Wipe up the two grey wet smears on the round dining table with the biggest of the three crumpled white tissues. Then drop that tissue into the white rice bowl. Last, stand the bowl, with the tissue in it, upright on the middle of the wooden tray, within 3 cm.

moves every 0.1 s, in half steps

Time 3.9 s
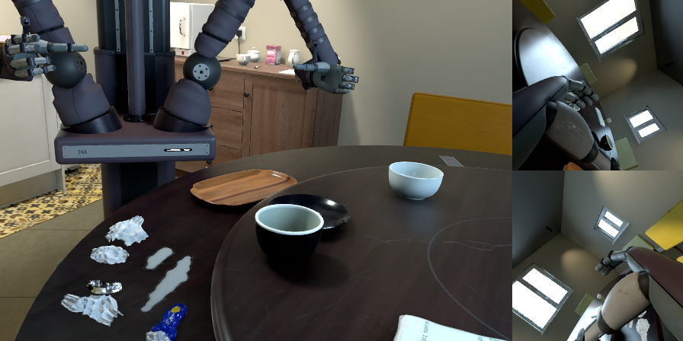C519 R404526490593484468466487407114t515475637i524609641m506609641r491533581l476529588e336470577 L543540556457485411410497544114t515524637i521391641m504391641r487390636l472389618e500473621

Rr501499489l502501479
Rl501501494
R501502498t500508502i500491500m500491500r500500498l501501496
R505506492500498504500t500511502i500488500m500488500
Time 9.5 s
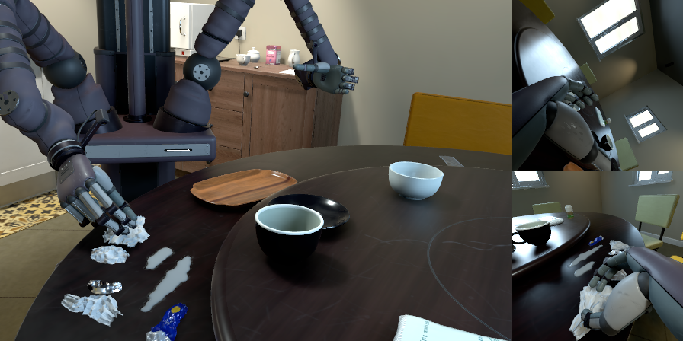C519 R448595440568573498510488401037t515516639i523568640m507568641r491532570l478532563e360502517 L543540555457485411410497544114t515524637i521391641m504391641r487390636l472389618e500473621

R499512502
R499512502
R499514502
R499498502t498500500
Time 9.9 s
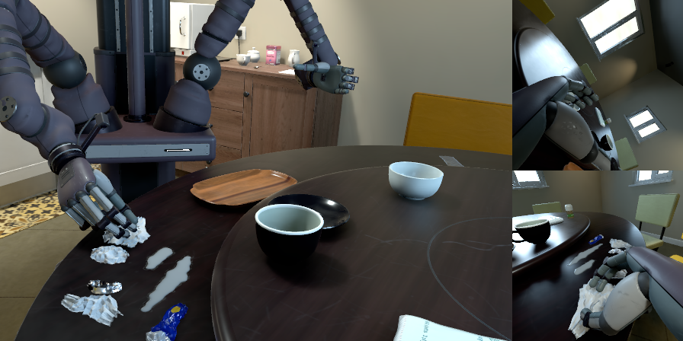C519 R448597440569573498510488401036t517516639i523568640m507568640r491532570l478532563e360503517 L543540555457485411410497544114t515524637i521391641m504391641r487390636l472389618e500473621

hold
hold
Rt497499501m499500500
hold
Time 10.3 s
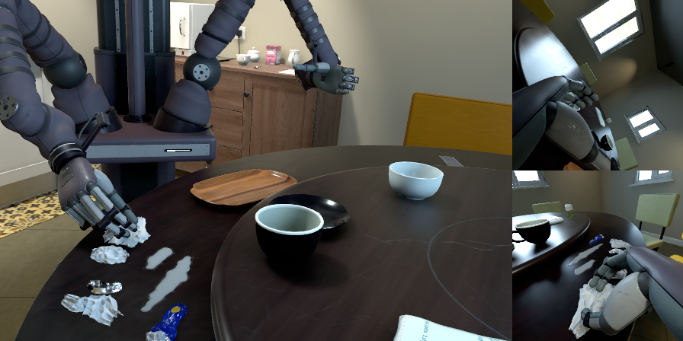C519 R448597440568573498510488401036t516517639i523568640m506568641r491532570l478532563e360503517 L543540555457485411410497544114t515524637i521391641m504391641r487390636l472389618e500473621

hold
Rt499505500i500495500m500495500
R497506501496496500500
R497508501493492500500t499505499i500495500m501495500
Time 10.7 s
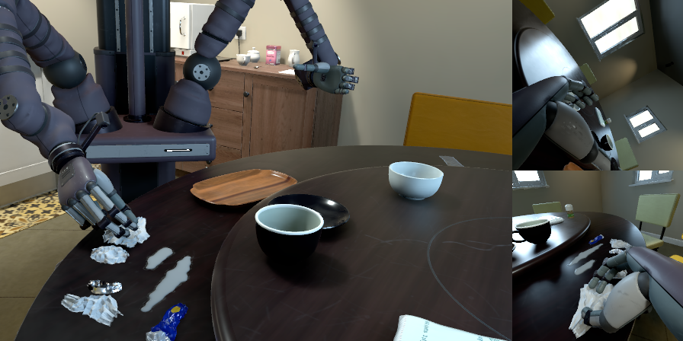C519 R448597440568573498511488401029t516520640i524564640m506565640r491532570l478532563e360503517 L543540555457485411410497544114t515524637i521391641m504391641r487390636l472389618e500473621

R497508501490490501500t499505500i500495500m500495500
R499506502490488501500i500495500m500495500
R499506502490488501500t498504500i500495500m500495500
R499506502487486501500t498505500i500495500m500495500
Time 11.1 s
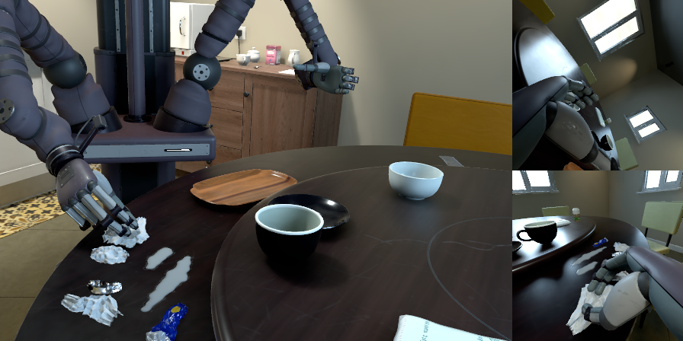C519 R448597440569573498517482403020t518524640i524558641m507560641r491532570l478532563e360504516 L543540555457485411410497544114t515524637i521391641m504391641r487390636l472389618e500473621

R499504502487486501500i500495500m500495500
R497504501487486501500t497504500i500495500m500495500
R499506502t497505500i500495500m500494500
Ri500495500m500494500
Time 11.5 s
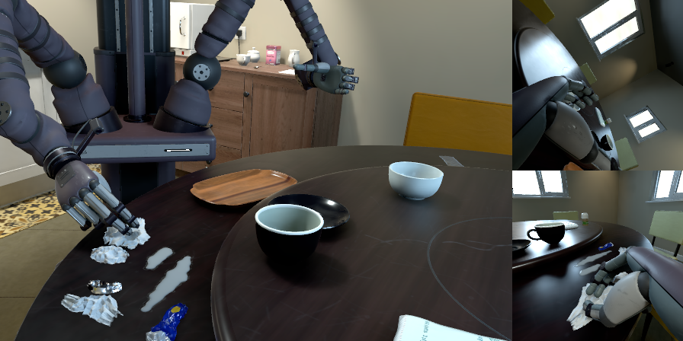C519 R448597440568573498524475406008t518530640i524551641m507556641r491532570l478532563e360505516 L543540555457485411410497544114t515524637i521391641m504391641r487390636l472389618e500473621

Rt497505500i500495500m499494500
R498506503t498505500i500495500m499493499
Rt499505500i500495500m499493499
Rt500505500i500495500m500493499
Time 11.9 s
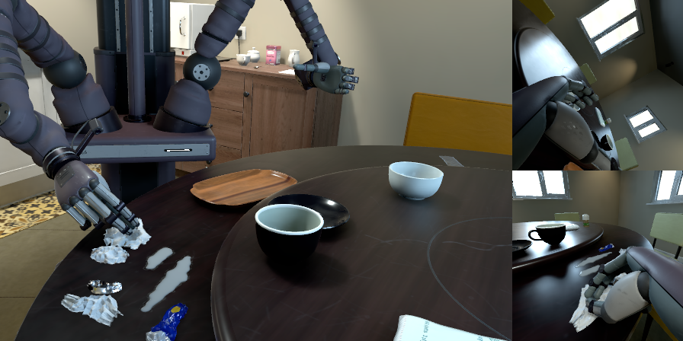C519 R448597439568573498525474407000t515536640i524545641m507554642r491532570l478532563e360505516 L543540555457485411410497544114t515524637i521391641m504391641r487390636l472389618e500473621

Rt500506500m500492499
Rt500506499m499492498
Rm499491498
Rm499491498
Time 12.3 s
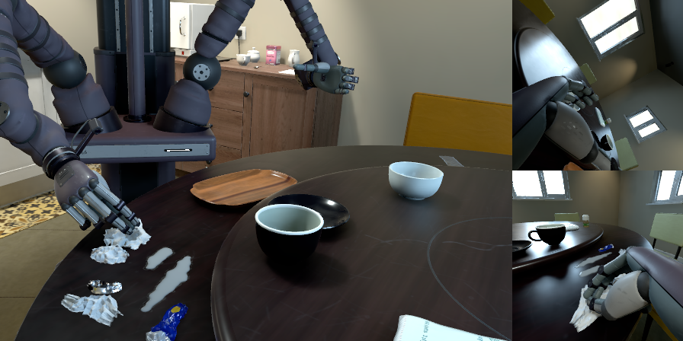C519 R448596439569573498525474407000t514539640i525544642m507551642r491532570l478532563e360505516 L543540555457485411410497544114t515524637i521391641m504391641r487390636l472389618e500473621

Rm499491498
Ri498496498m499495497
R499506506t502509497i498494497m499493496r500500498l500500498
R499496506t502513495i497492496m499491495r500500496l500500497
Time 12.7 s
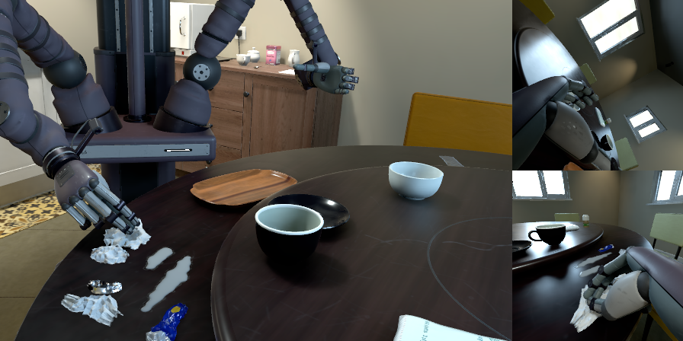C519 R448596439569573498525474407000t514539640i525544642m507550642r491532570l478532562e360505516 L543540555457485411410497544114t515524637i521391641m504391641r487390636l472389618e500473621

R497480505t502514495m499490495l500500497
R498462503r500500496l500500497
R500454500r500501496l500501497
R502460501l500501497
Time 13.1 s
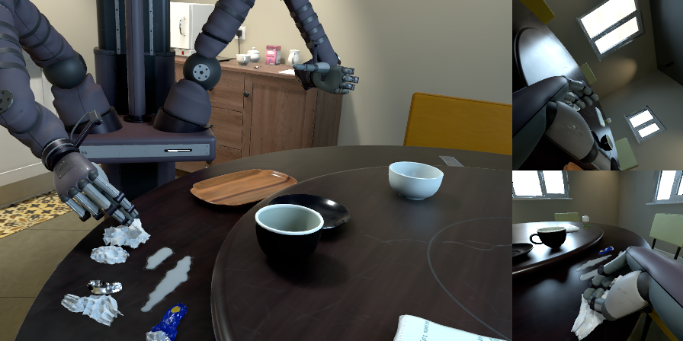C519 R448592440568573499525475406000t514540640i525543641m507548641r491533564l478532558e360502518 L543540555457485411410497544114t515524637i521391641m504391641r487390636l472389618e500473621

R500476500r500501497l500501497
Rt501498500i499500499m500498499r500501497l500501497
Ri499502499r500501500l499500500
Rr500499504l500499504
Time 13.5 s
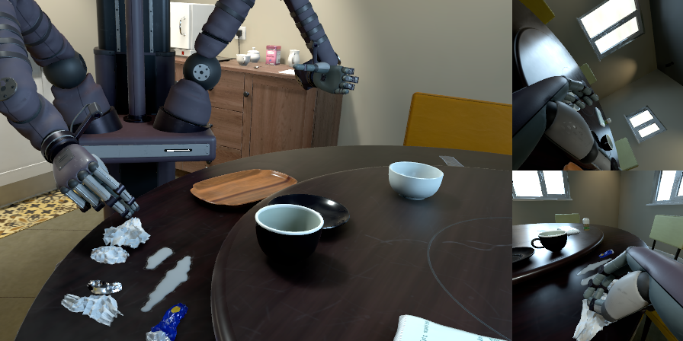C519 R448589440568573499525475406000t514538640i524545641m507548641r491534561l478534555e360500519 L543540555457485411410497544114t515524637i521391641m504391641r487390636l472389618e500473621

Rt501503499m499497499r500499506l500499505
Rt501504499i499499500
Ri499498499
Rr500500499
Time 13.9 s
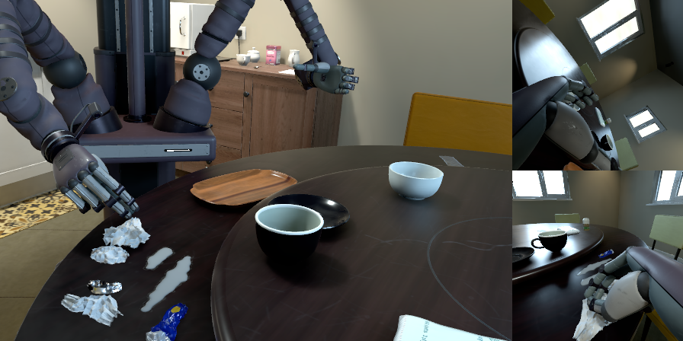C519 R448589440568573499525475406000t514539640i524546641m506548641r491533567l478533559e360500519 L543540555457485411410497544114t515524637i521391641m504391641r487390636l472389618e500473621

Rt501503499r500500499
R499500502503502499500t501498500i500503500m500502499r500500501
R499502502506506499500t501487501i501513501m500512500r500499503l500499502
R497502501508508498500t501478500i501521501m500516499r500499504l500499503
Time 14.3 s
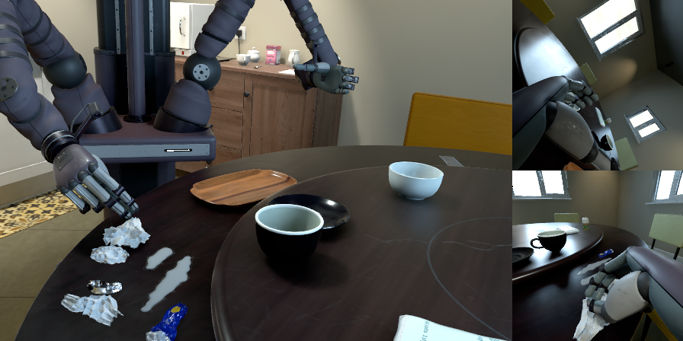C519 R448589440568573499524476406002t515534640i524550641m506552641r491533568l478532560e360500519 L543540555457485411410497544114t515524637i521391641m504391641r487390636l472389618e500473621

R497504501510510499500t500480500i500519500m500518500
R497504501512510500500
R497504501512510500500
R497504501510510499500
